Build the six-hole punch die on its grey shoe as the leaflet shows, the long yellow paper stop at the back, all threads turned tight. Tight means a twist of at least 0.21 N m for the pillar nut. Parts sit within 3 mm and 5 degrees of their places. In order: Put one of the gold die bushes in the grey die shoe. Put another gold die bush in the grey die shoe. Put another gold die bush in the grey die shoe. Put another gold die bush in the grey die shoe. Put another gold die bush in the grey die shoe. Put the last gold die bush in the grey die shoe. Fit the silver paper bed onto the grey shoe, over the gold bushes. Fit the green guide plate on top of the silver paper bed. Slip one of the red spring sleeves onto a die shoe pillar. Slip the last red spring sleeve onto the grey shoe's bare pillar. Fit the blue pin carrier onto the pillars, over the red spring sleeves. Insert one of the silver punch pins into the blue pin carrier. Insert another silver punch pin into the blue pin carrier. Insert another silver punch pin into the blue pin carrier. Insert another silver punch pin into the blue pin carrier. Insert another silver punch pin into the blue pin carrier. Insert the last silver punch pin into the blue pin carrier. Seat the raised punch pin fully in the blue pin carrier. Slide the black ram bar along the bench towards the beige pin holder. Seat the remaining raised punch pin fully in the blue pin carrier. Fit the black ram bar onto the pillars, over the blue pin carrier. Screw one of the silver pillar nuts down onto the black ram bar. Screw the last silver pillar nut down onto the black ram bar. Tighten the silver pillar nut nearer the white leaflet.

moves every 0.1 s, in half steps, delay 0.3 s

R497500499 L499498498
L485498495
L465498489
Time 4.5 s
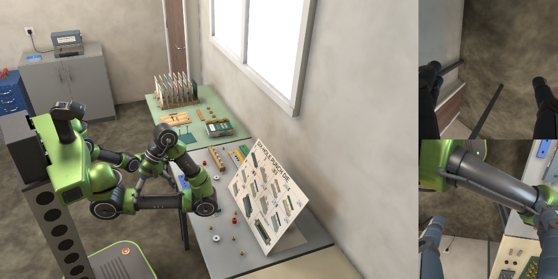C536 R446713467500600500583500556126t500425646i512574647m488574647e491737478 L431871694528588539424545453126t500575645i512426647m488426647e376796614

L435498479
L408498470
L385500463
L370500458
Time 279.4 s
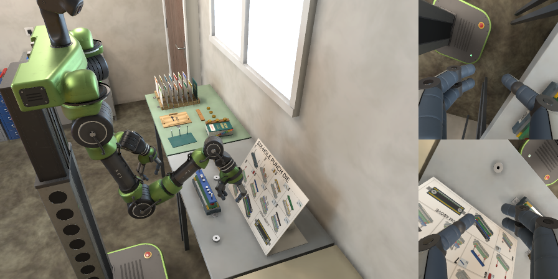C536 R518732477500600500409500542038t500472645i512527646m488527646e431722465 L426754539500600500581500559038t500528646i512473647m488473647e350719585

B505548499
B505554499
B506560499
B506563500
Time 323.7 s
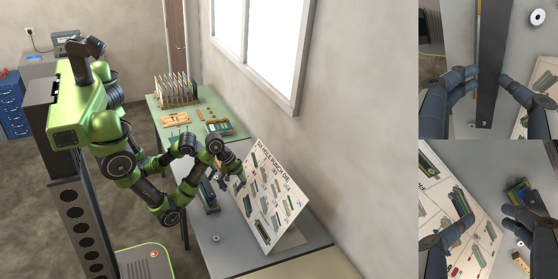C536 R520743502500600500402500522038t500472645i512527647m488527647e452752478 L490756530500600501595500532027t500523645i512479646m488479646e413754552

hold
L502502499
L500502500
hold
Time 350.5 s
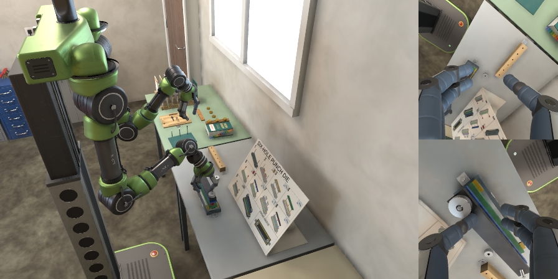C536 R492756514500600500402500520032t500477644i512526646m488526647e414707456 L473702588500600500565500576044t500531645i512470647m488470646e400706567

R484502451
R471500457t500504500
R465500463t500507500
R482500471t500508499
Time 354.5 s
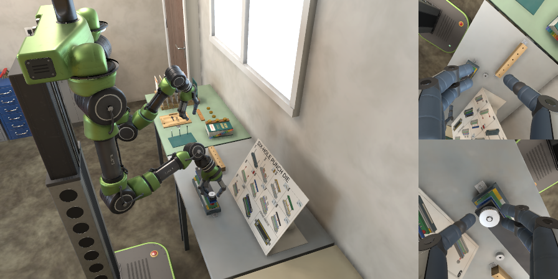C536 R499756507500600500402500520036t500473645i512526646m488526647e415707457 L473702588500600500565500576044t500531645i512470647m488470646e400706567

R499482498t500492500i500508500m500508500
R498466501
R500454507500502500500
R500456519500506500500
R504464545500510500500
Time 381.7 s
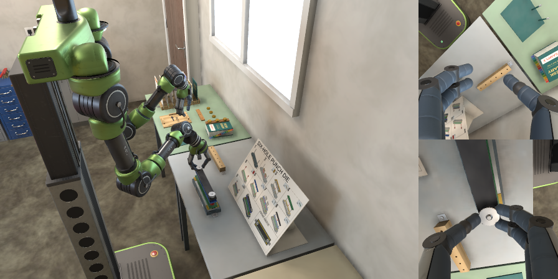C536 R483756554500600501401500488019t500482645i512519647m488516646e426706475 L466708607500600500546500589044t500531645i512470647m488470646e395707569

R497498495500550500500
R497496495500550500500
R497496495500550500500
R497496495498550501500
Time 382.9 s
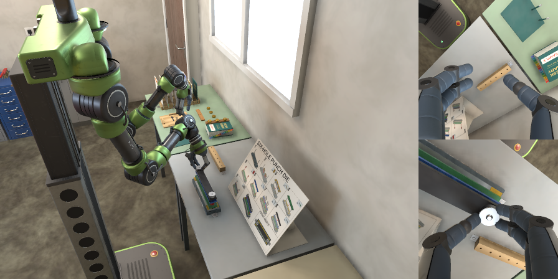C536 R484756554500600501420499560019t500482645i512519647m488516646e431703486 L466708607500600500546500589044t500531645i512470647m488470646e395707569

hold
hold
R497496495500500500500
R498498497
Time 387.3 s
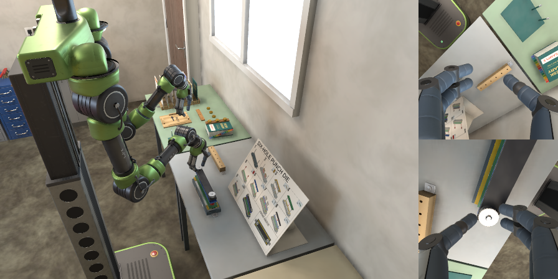C536 R483756554500600500430500429030t500476645i512523646m488524646e424707469 L466708607500600500546500589044t500531645i512470647m488470646e395707569

R496500498t500499500i500501500m500496500
Ri500501500m500496501
Rm500496501
R499500498500502500500m500495500
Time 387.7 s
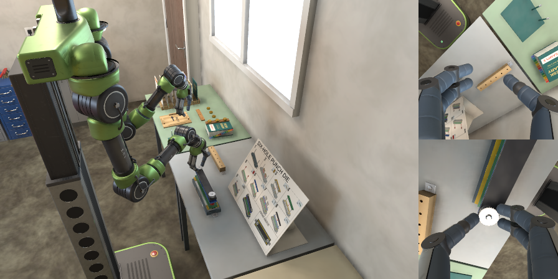C536 R483756554500600500430500429024t500478646i512520647m488520646e424707469 L466708607500600500546500589044t500531645i512470647m488470646e395707569

R499498498500514500500m500497500
R500498500500530500500t500509497i500494498m500494497
R502498499500540500500t500515495i500490497m500490496
R502498499500546500500t500514495
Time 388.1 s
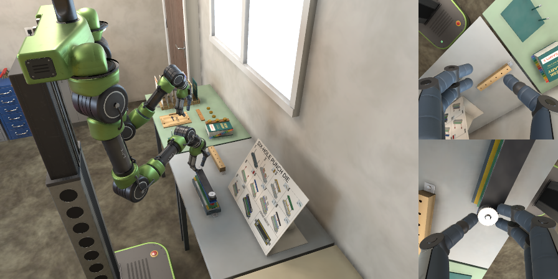C536 R483756554500600500429500429025t500477646i512521647m488517647e424707468 L466708607500600500546500589044t500531645i512470647m488470646e395707569

R501498497502548499500t500514495i500491497m500490496
R500498496502548499500t500515494i500489496m500487495
R498498497502540499500t500517493i500487496m500484494
R499498498500530500500t500520492i500486495m500482493
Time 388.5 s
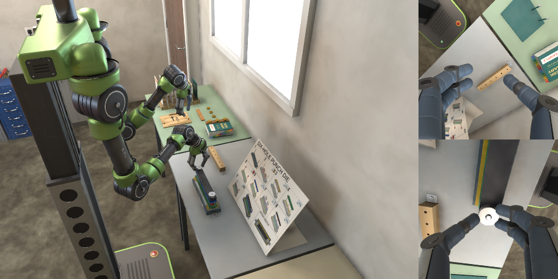C536 R483756554500600500416500446021t500480645i512518646m488516646e425707470 L466708607500600500546500589044t500531645i512470647m488470646e395707569

R499500498500522500500t500522491i500484494m500480492
R499500498498518501500t500523490i500482493m500477490
R499502498498516501500m500476489
R499506498498518501500m500480491
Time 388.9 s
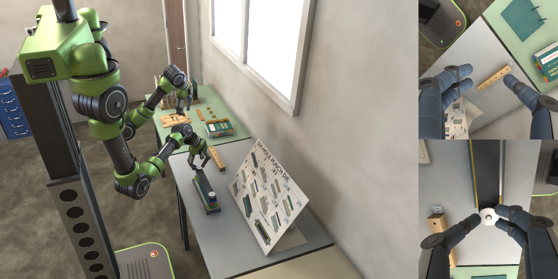C536 R483756554500600501406500465019t500481644i512517646m488517647e425707471 L466708607500600500546500589044t500531645i512470647m488470646e395707569

R501506497500528500500t500519491i500483493m500480492
R501506497500536500500
R501506497500544500500
R501506497498546501500
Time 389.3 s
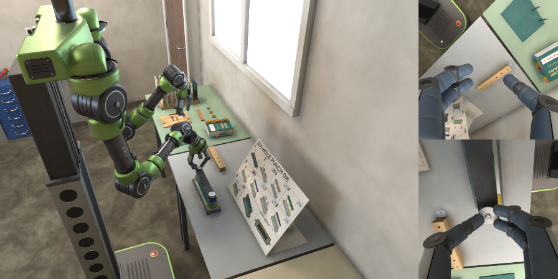C536 R483755554500600500403500474012t500486642i512515645m488514646e426706473 L465708607500600500546500589044t500531645i512470647m488470646e395707569

R501506497498540501500
R501506497500530500500
R501506497499522498500
R501506497499518498500
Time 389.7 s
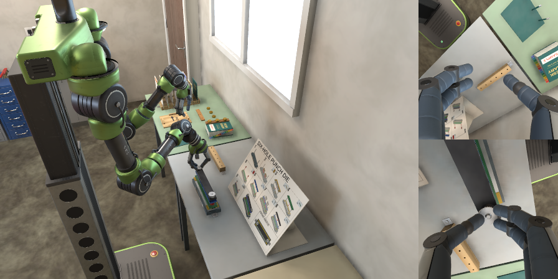C536 R483755554500600500400500497012t500486642i512515645m488514646e427706476 L465708607500600500546500589044t500531645i512470647m488470646e395707569

R501506497500518500500
R501506497500520500500
R500506496500528500500
R500506496498536501500
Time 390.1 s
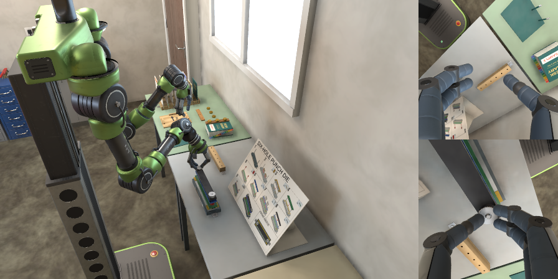C536 R483755554501600500401500510012t500486642i512515645m488514646e428705478 L465708607500600500546500589044t500531645i512470647m488470646e395707569

R500506496498544501500
R500506496498548501500
R500506496500550500500
R501506494500550500500
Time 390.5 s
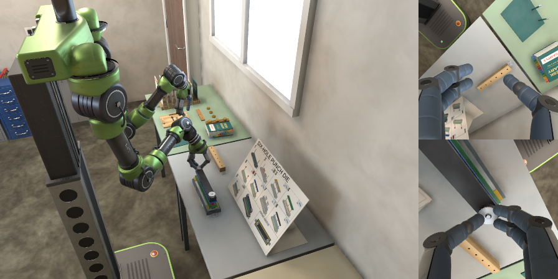C536 R483755554500600500404500527012t500486642i512515645m488514646e429705481 L466708607500600500546500589044t500531645i512470647m488470646e395707569

R501506494500550500500
R501506494498548501500
R501506494498536501500
hold
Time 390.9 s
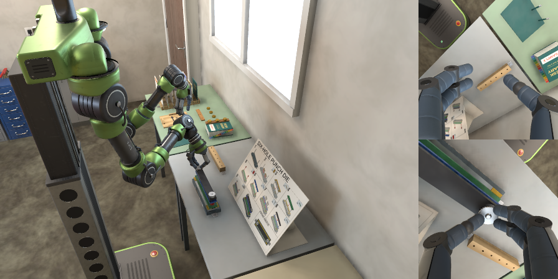C536 R483755554500600501415500552012t500486642i512515645m488514646e431703485 L465708607500600500546500589044t500531645i512470647m488470646e395707569

hold
hold
hold
R499500498500500500500
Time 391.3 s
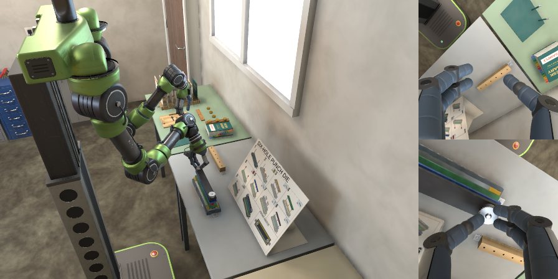C536 R483755554500600500423500564012t500486642i512515645m488514646e432703487 L465708608500600500546500589044t500531645i512470647m488470646e395707569

hold
hold
R501500497
R499498498
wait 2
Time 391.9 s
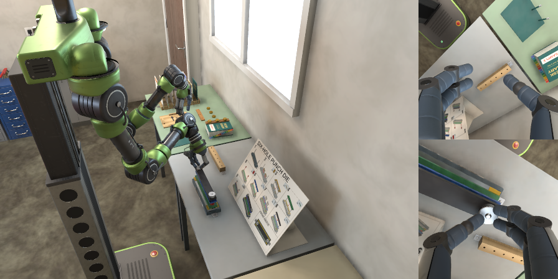C536 R483755554500600500423500564012t500486642i512515645m488514646e432703487 L466708607500600500546500589044t500531645i512470647m488470646e395707569

hold
Rt500520490m500481491
R500502496t500517492i500486494m500484493
R500506496500502500500t500504498i500497498m500496497
R499508494t500491502i500508501m500509500
Rt500486503i500512501m500513501
R499506494498502501500t500484504i500514502m500515502
R500506496t500485503i500509501m500510501
Rt500495501i500503501m500504500
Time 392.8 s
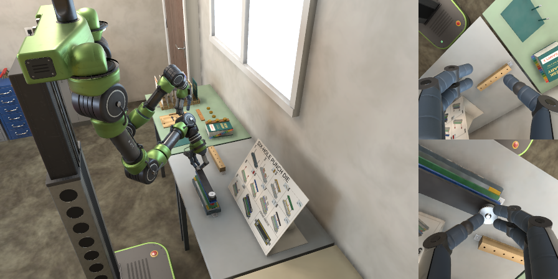C536 R483755554500600501423500564015t500484642i512517645m488516645e432703487 L465708607500600500546500589044t500531645i512470647m488470646e395707569

Rt500501500m500500499
R497498499500480500500i500499500m500499500
R499498498500446500500
R498498497500418500500
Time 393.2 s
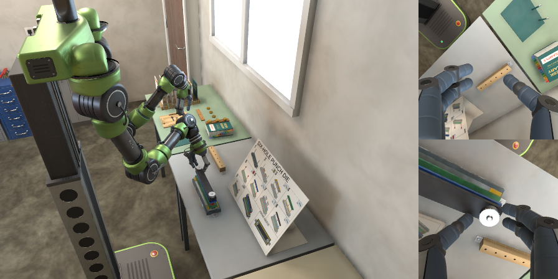C536 R483756553500600500424500565042t500469646i512528647m488528647e432703487 L466708607500600500546500589044t500531645i512470647m488470646e395707569

R498498497502400499500
R498498497502394499500
R499498498502394499500
R501498497502394499500
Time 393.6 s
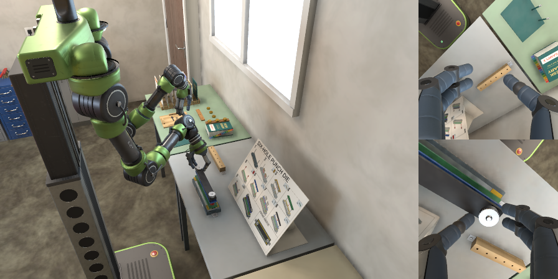C536 R483756553499600499411500547039t500471646i512527647m488527647e430704484 L466708608500600500546500589044t500531645i512470647m488470646e395707569

R499498498502392499500
R499500498502392499500
R501498497501392497500
R502498499502414496500
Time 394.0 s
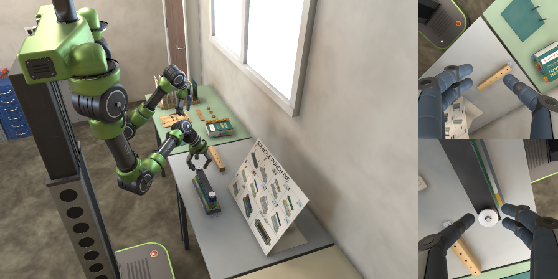C536 R483756553499600500401499490039t500472646i512527647m488527647e426706475 L466708607500600500546500589044t500531645i512470647m488470646e395707569

R502498499502446496500
hold
hold
hold
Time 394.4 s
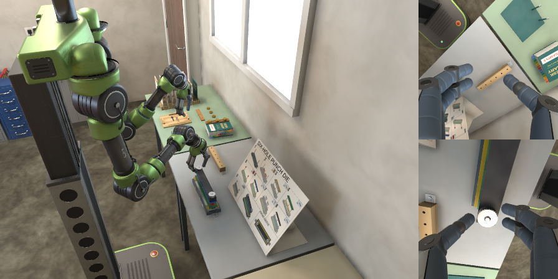C536 R483756553500600499423499437039t500472646i512527647m488527647e424707469 L466708607500600500546500589044t500531645i512470647m488470646e395707569

hold
R496500500499500503500t500506500i500495500m500495500
R494500501
Rt500506500i500495500m500495500
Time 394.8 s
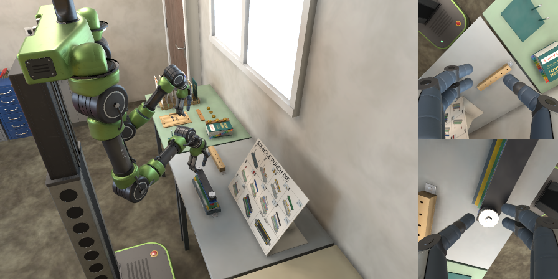C536 R483756553501600500430501429039t500472646i512527647m488527647e424707468 L466708607500600500546500589044t500531645i512470647m488470646e395707569

Rt500506500i500495500m500495500
Rt500503500i500495500m500495500
Rt500501499i500495500m500495500
Ri500495500m500495500
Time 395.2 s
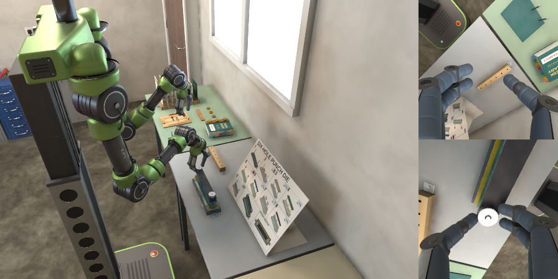C536 R483756554500600500430500429028t500477646i512522647m488523647e424707469 L466708607500600500546500589044t500531645i512470647m488470646e395707569

Ri500500499m500495500
Rt500502499i500498499m500499499
R498500501500502500500t500512496i500491497m500493497
R500500500500516500500t500522491i500484494m500486494
R500498500500532500500t500521492
R499498498500544500500m500486495
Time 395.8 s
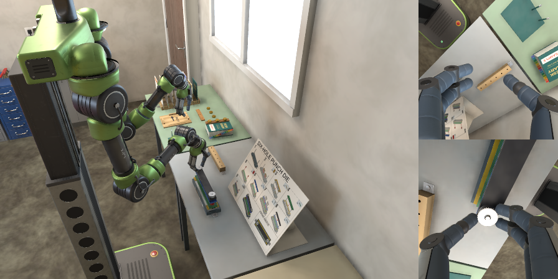C536 R483756554499600500430499429024t500477646i512519647m488517647e424707469 L466708607500600500546500589044t500531645i512470647m488470646e395707569

R499498498502548499500t500521491i500482493m500484494
R498498497502536499500t500524489i500480492m500483493
R500498496t500526488i500478491m500482492
hold
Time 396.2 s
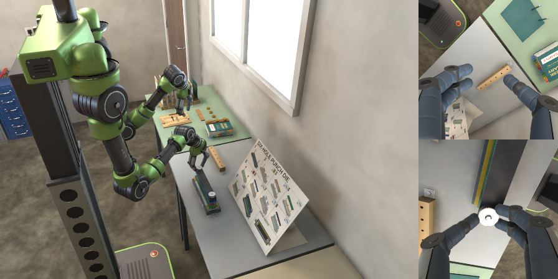C536 R483756554499600500421499438020t500480645i512518646m488515646e425707470 L466708607500600500546500589044t500531645i512470647m488470646e395707569

hold
hold
hold
R498498497500518500500
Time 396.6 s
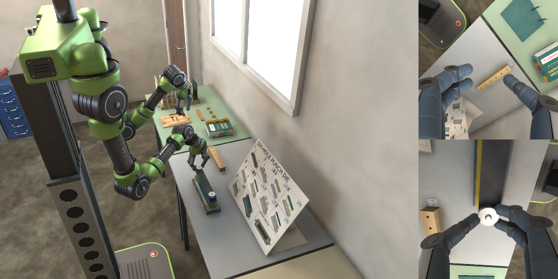C536 R483756554499600500413500451019t500480644i512518646m488515646e425707470 L466708608500600500546500589044t500531645i512470647m488470646e395707569

R500498496500534500500
R500498496500546500500
R499498498500548500500
R499498498499536498500
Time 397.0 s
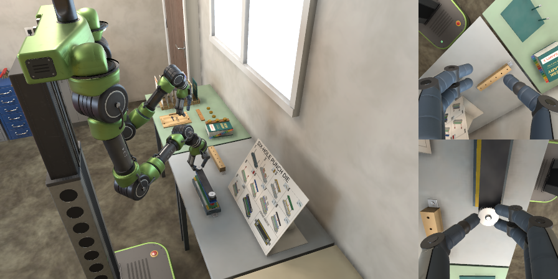C536 R483756554499600500412499453019t500480644i512517646m488515646e425707471 L466708607500600500546500589044t500531645i512470647m488470646e395707569

hold
hold
R497498499500504500500
hold
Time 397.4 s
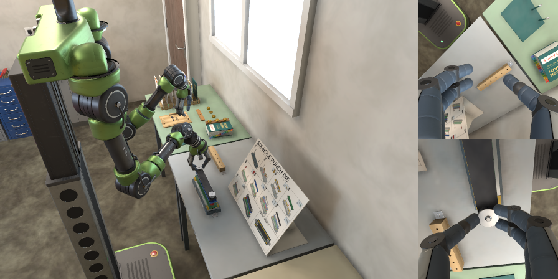C536 R483756554499600500403499475019t500480644i512516646m488517646e426706473 L466708607500600500546500589044t500531645i512470647m488470646e395707569

hold
R499498498500518500500i500481492m500479491
R499498498500534500500
R499498498500546500500
R499498498500548500500
